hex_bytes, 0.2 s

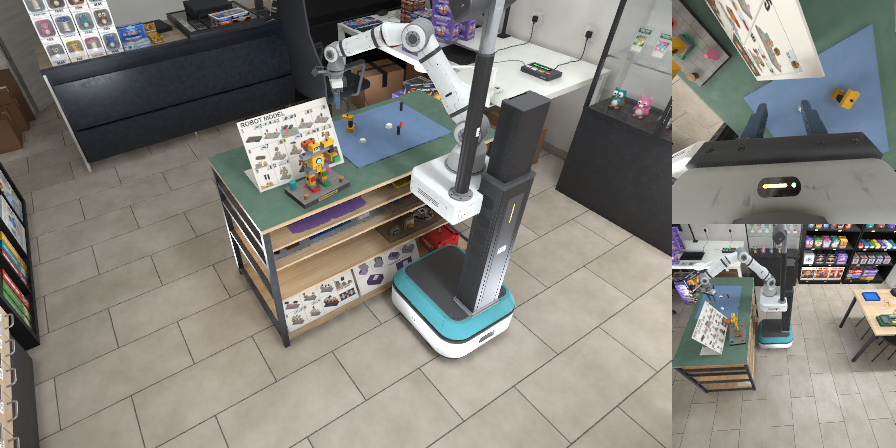R -32 869 1820, 0 100 -1, -12 1 99, 48. Base. Camera 1120, -3 65 76, 100 4 0

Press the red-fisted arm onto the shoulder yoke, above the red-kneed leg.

74CA5786D7FB807956900800800800
